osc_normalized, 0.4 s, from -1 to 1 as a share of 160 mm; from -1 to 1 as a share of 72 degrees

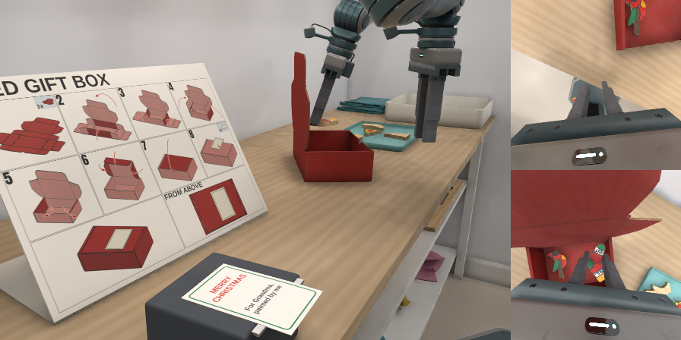R 622 -57 111, 29 6 -96, 19 -98 0, 33. L 349 104 127, 0 0 -100, 44 -90 0, 30. Base. Camera 299 1039 315, 39 -87 -29, -91 -41 0

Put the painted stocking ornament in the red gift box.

[0.001, 0.005, -0.003, 0.000, 0.000, 0.000, 0.69, 0.000, 0.000, 0.000, 0.000, 0.000, 0.000, 0.53, 0.000, 0.000, 0.000]
